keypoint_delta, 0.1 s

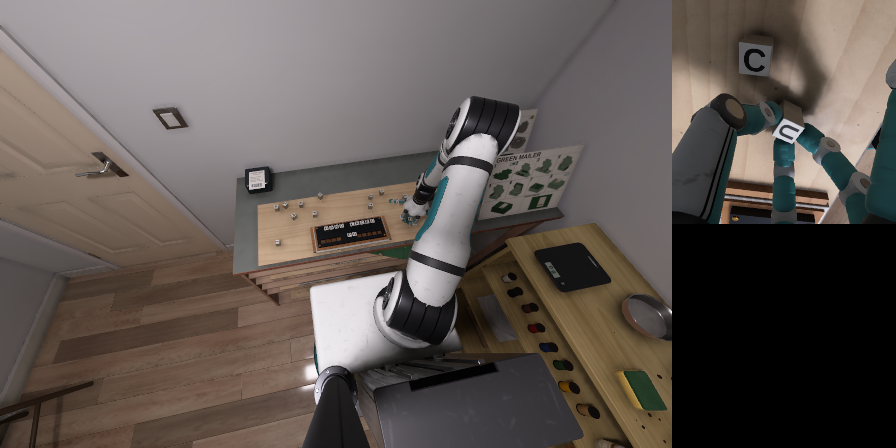R 340 889 540, 0 100 0, -53 0 -85, 18, tips 0 -17 147, 112 -36 130, 10 14 147, -10 13 147, -113 -37 129. Base. Head -10 60. Camera 1748, 0 87 50, 100 0 0

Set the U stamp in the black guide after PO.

R500500500492500487509500514t500501499i501500499m499498499r501499499l500500500 E499500
